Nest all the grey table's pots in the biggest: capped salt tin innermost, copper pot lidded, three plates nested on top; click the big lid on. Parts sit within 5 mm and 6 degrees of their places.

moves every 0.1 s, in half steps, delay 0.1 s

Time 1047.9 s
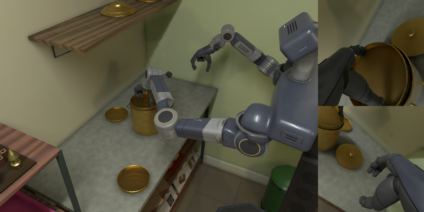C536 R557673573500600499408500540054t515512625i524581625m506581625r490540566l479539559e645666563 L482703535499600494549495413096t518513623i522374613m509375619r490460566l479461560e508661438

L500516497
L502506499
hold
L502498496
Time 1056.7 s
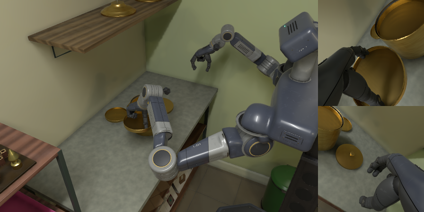C536 R557673572500600499408500540054t515512625i524581625m506581625r490540566l479539559e645666563 L477695493498600495562498422096t511508624i525381617m508381620r490460566l478461560e502664401

L512490582501506502500e497484579
L512496582503506500500e501484578
L512498582503506500500
L512498582501506502500
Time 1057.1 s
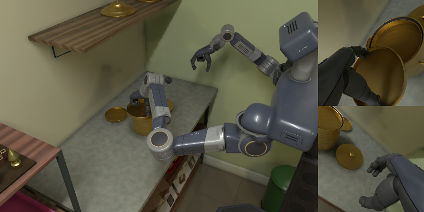C536 R557673573500600499408500540054t515512625i524581625m506581625r490540566l479539559e645666563 L479693512498600496559498419096t511508624i525381617m508381620r490460566l478461560e502661418

L512496580501506502500
L511496575
L510500567503504500500
L507508548503504500500
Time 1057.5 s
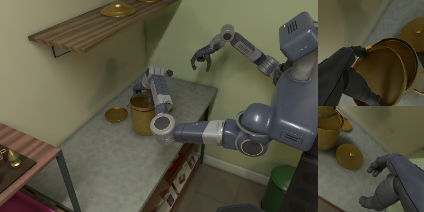C536 R557673573500600499408500540054t515512625i524581625m506581625r490540566l479539559e645666563 L482693530497600496556498417096t511508624i525381617m508381620r490460566l478461560e507659435

L504514525501504502500
L502510509
hold
hold
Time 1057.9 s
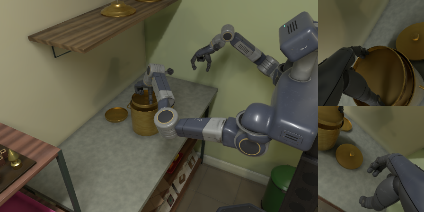C536 R557673573500600499408500540054t515512625i524581625m506581625r490540566l479539559e645666563 L482696536497600497554499416096t511508624i525381617m508381620r490460566l478461560e508659438

hold
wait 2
L501498494
hold
L502496496
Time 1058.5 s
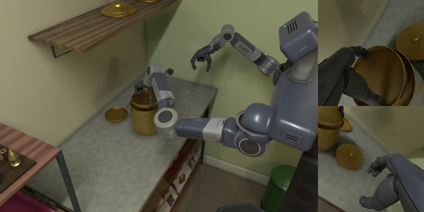C536 R557673573500600499408500540054t515512625i524581625m506581625r490540566l479539559e645666563 L482696535497600497554499416096t511508624i525381617m508381620r490460566l478461560e508659438

hold
hold
L502512496e500502503
L503526495e499506498
L502532496
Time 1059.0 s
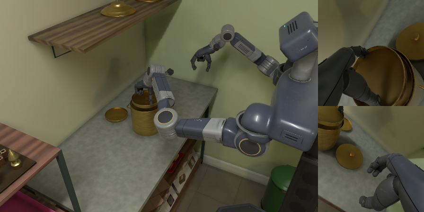C536 R557673573500600499408500540054t515512625i524581625m506581625r490540566l479539559e645666563 L482698535497600496554499416096t511508624i525381617m508381620r490460566l478461560e508660437

L500530500
L500524500
L502516499
hold
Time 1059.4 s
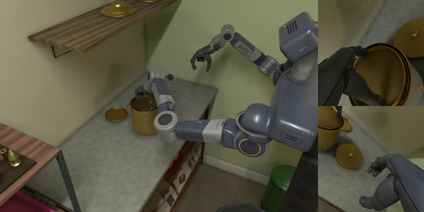C536 R557673573500600499408500540054t515512625i524581625m506581625r490540566l479539559e645666563 L482705535497600497554499416096t511508624i525381617m508381620r490460566l478461560e508663437

hold
L497498502t504497500i500505502m498505502
L495498507t504489501i499526509m498524505
L496498508
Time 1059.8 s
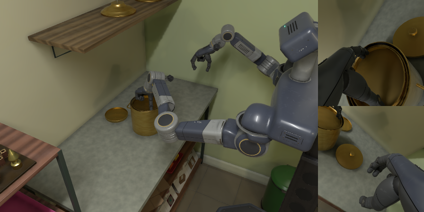C536 R557673572500600499408500540054t515512625i524581625m506581625r490540566l479539559e645666563 L482705536497600497554499416096t513507623i524389620m507389623r490460566l478461560e509663438

L497494502i499520505m499517502
L501474494i500508501
L504452486m500505500
L498432471t500491498i500514500m500516500
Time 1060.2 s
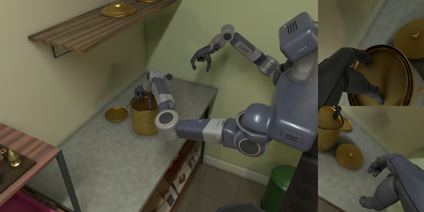C536 R557673573500600499408500540054t515512625i524581625m506581625r490540566l479539559e645666563 L482701537497600497554499416073t515496627i524408625m506406625r490460566l478461560e508661438

L488428453t500498498i500504500m500506500
L480452427t500503499i500497500m500498500e475482440
L471482406499502498500
L466496397
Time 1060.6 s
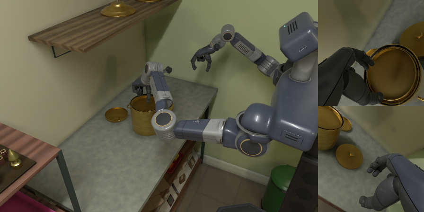C536 R557673573500600499408500540054t515512625i524581625m506581625r490540566l479539559e645666563 L478689524496600497554499416068t515494624i524411626m506412625r490460566l478461560e503657425

L466500397
L467498398500502500500e493514414
L467498398e498512417
L466498399e505516422
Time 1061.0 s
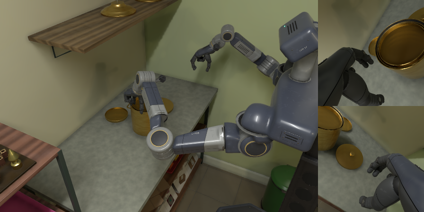C536 R557673572500600499408500540054t515512625i524581625m506581625r490540566l479539559e645666563 L470689502496600497552499415072t515497624i524409626m506410625r490460566l478461560e502661405

L466498399e508514427
L466496399499502498500e512512429
L467496401e516512434
L467496401500502500500e518512439
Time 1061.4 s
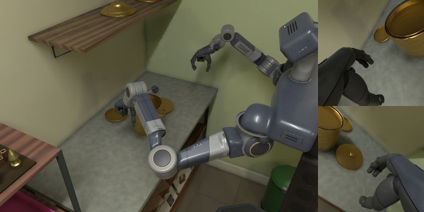C536 R557673572500600499408500540054t515512625i524581625m506581625r490540566l479539559e645666563 L463689480497600497552499414072t515497624i524409626m506410625r490460566l478461560e504665389

L466498399e521510440
L469498400e522506444
L467496401500502500500
L467498401
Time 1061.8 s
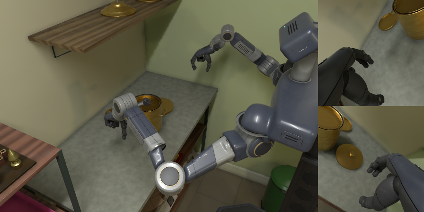C536 R557673572500600499408500540054t515512625i524581625m506581625r490540566l479539559e645666563 L455688458497600497551499414072t515497624i524409626m506410625r490460566l478461560e510667376

L467498401
L467498401e518496465
L468498405499502498500
L475496420
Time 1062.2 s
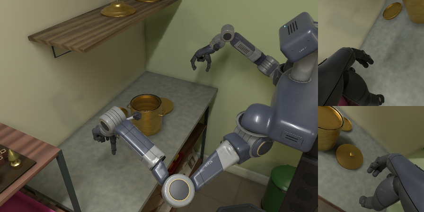C536 R557673572500600499408500540054t515512625i524581625m506581625r490540566l479539559e645666563 L447688436497600497550499413072t515497624i524409626m506410625r490460566l478461560e514667368

L484496444
L492498471
hold
hold
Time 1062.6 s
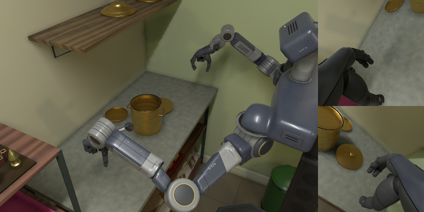C536 R557673572500600499408500540054t515512625i524581625m506581625r490540566l479539559e645666563 L443688426497600497549499413072t515497624i524409626m506410625r490460566l478461560e515667366

hold
hold
hold
L502498503
hold
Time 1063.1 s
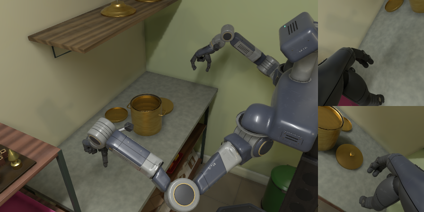C536 R557673572500600499408500540054t515512625i524581625m506581625r490540566l479539559e645666563 L443688426497600497549499413072t515497624i524409626m506410625r490460566l478461560e515667366

hold
hold
B500501498
B501503491
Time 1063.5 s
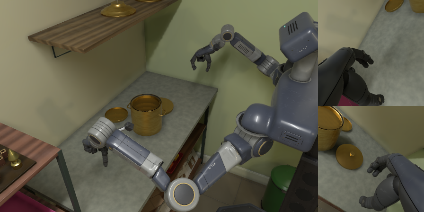C536 R557673572500600499408500540054t515512625i524581625m506581625r490540566l479539559e645666563 L443688427497600497549499413072t515497624i524409626m506410625r490460566l478461560e515667366

B502506480
B504510470
B505513461
B506516453
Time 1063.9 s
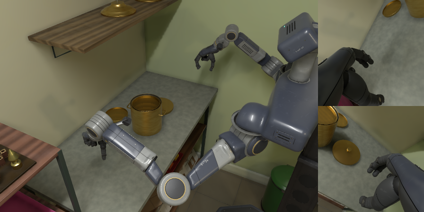C536 R566673576500600499412500548054t515512625i524581625m506581625r490540566l479539559e652666558 L440688440497600497542499409072t515497624i524409626m506410625r490460566l478461560e505667374

B507518445
B508521438
B509522432
B510523427
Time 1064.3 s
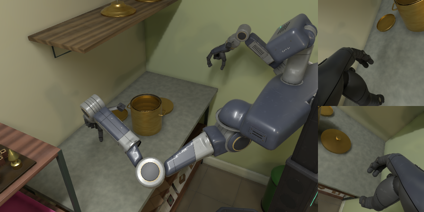C536 R584673579500600500422500563054t515512625i524581625m506581625r490540566l479539559e666666546 L435688470496600498524499403072t515497624i524409626m506410625r490460566l478461560e488667392

B510524424
B510526422
B510526421
B511525422
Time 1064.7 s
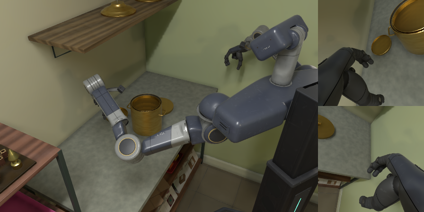C536 R612673578500600500442500582054t515512625i524581625m506581625r490540566l479539559e681666527 L439688513496600499497499400072t515497624i524409626m506410625r490460566l478461560e470667420

B510524424
B510524428
B509522432
B508520438
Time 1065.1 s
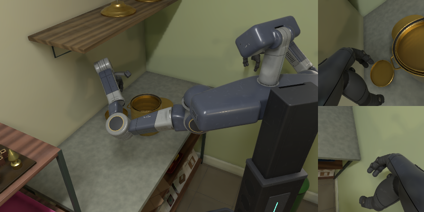C536 R631673574500600500459500591054t515512625i524581625m506581625r490540566l479539559e689666507 L449688543496600499478498403072t515497624i524409626m506410625r490460566l478461560e461667450

B507518445
B506516453
B505512461
B503509471
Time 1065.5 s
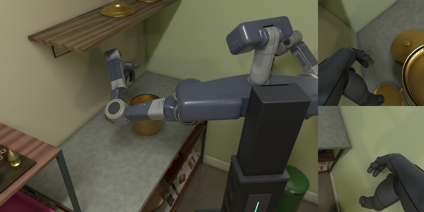C536 R646673567500600500474500597054t515512625i524581625m506581625r490540566l479539559e693666492 L461688565496600500462498407072t515497624i524409626m506410625r490460566l478461560e458667470

B502506481
B501503491
hold
hold
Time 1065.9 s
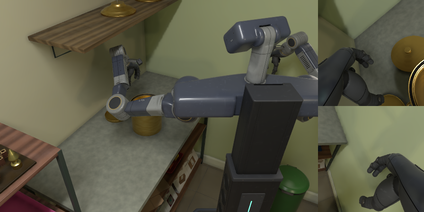C536 R648673565499600500477500597054t515512625i524581625m506581625r490540566l479539559e693666489 L463688569496600500460498408072t515497624i524409626m506410625r490460566l478461560e458667475

L478504492
L453512486
L430522479499498498500
L416532475
